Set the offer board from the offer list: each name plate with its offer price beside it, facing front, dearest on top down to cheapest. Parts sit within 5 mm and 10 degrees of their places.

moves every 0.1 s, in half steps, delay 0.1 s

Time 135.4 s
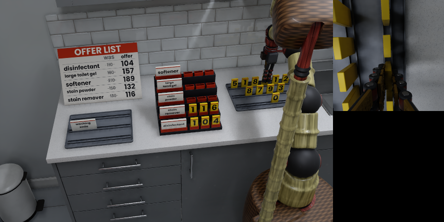C539 R630775647499600500489500599011e623672547

R500452496
R495432494
R485412485
R469406473
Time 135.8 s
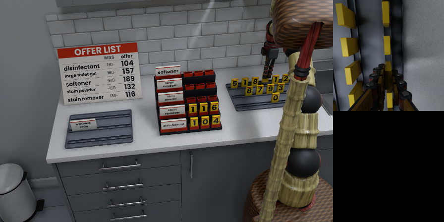C539 R630766647499600500489500599011e623669545

R452412458
R435428448
R424446439
R418458435
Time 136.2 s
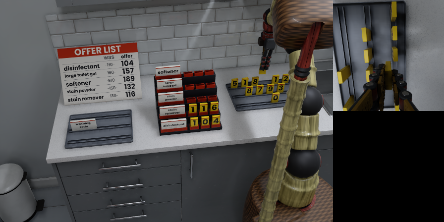C539 R620749639500600500489500599011e619660535

R416468433
R413474432
R413476432
R413474432
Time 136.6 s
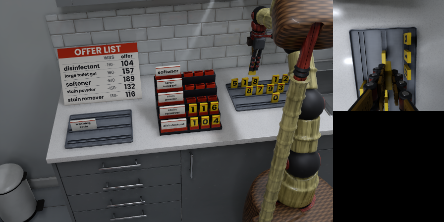C539 R603742626500600500489500599011e613652523

R414470434
R414466436
R414462438
R414460438
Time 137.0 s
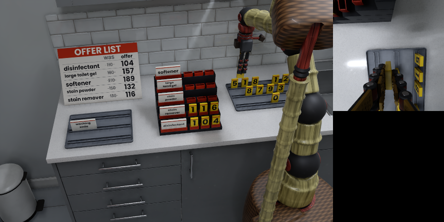C539 R584737612501600501489499599011e608646511

R412462440
R410468440
R408478442
R406486444
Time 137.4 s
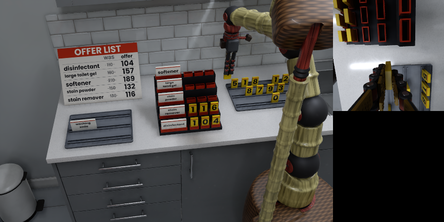C539 R566729600501600501489500599011e604643503

R404494445
R403502449
R403508453
R408514460
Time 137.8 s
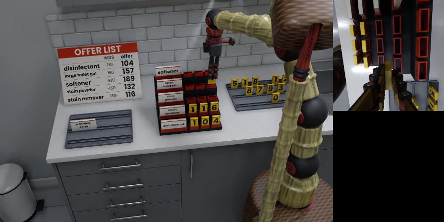C539 R545728589501600501489499599011e598643499

R419522469
R434528478
R453532486500498502500
R471530495
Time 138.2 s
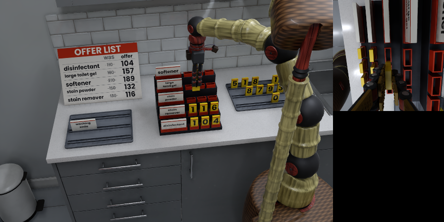C539 R527733582501600500489500599011e591645500

R488524497
R498516498
R502506498
hold
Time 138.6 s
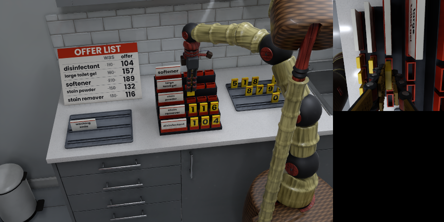C539 R523739581501600500488500599011e589647502

hold
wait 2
R504496502
R506496501
hold
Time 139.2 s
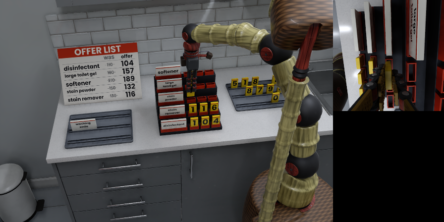C539 R523739581501600501488500599011e588647502

hold
R504496500
hold
R504502500
R504512500500502500500
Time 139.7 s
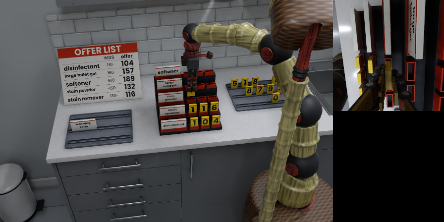C539 R523739582500600501488500599011e589647502

R504518502
R504520502
R504518500
R504518498
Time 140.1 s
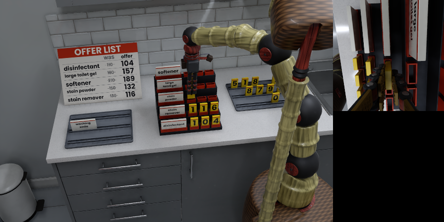C539 R523744582501600500489500599011e588647503

R504518498
R504520500
R502514500
hold
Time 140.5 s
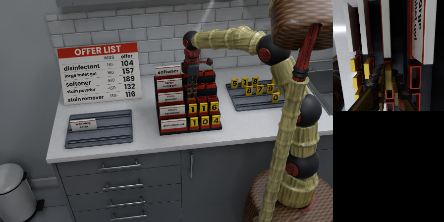C539 R523749582501600500489500599011e587648504

hold
R502498498500500500515
hold
hold
R504498500
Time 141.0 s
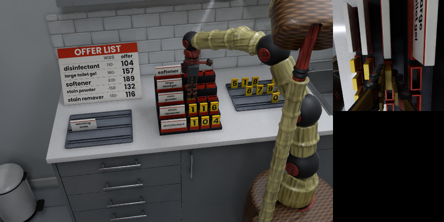C539 R523749582501600500489500599011e587648504

hold
hold
hold
hold
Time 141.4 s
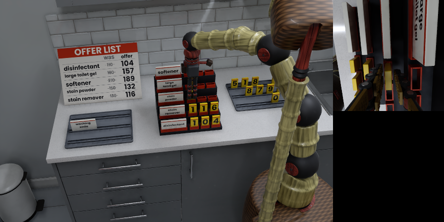C539 R523749582501600500489500599026e587649504

R504492498
R502484500
R504468500
R506446499
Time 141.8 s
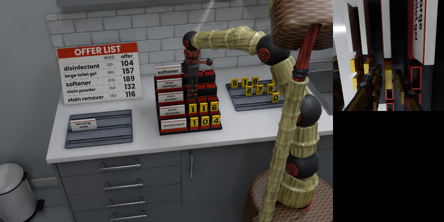C539 R523748582501600500489500599026e587648504

R516432499
R541428504
R569440512
R594466519
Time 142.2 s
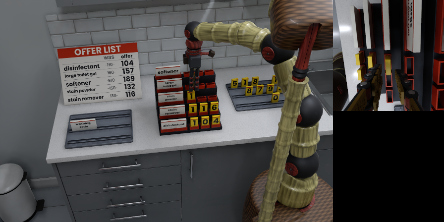C539 R527736582501600501489500599026e591645501

R607492526
R607510530
R605518532
R604524535
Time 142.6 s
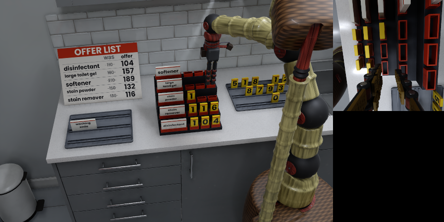C539 R547733588500600500489500599026e600643498

R604526537
R604526537
R604524539
R606520538
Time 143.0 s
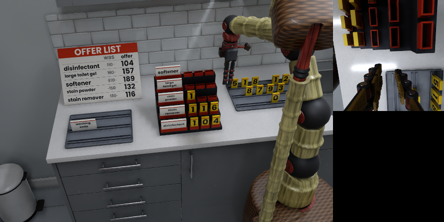C539 R569738595500600500489500599026e606643500

R604516541
R604512543
R604510543
R604506543
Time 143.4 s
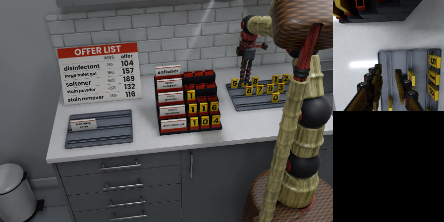C539 R591742604499600499489501599026e611644505

R603506545
R603508545
R601512545
R600516543
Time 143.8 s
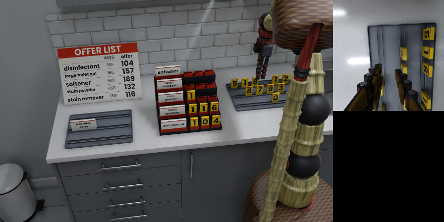C539 R613744613499600499489501599026e617647512

R598522543
R594530542
R584536538
R569542532
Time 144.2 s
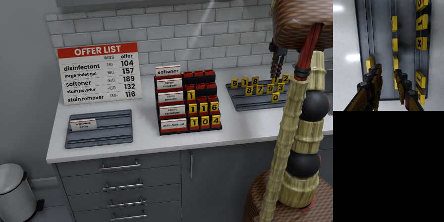C539 R634750623499600499489501599026e624652522

R552544523
R534542515
R519536506
R506524501
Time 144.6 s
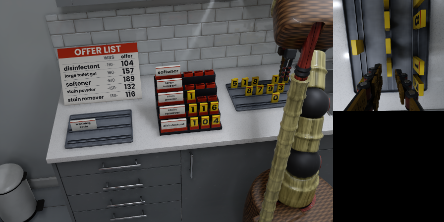C539 R646759628499600499489501599026e629658530

R502512498
R500502498
R500500498502500500500
hold
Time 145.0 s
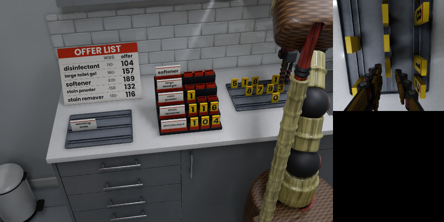C539 R647763629500600499489500599026e630659531

R498496496
R498498496
R496506496
R496516496
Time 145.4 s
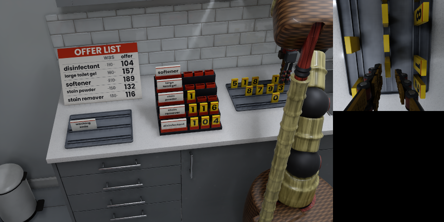C539 R647764629500600500489500599026e630659531

R496530496
R498536496
R498534496
R498526496
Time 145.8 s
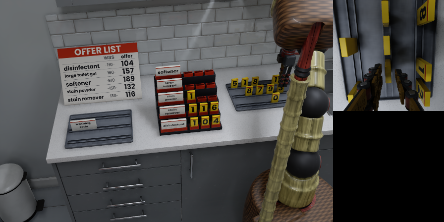C539 R646770629500600500489500599026e630660532

R498516496
R500508496
hold
hold
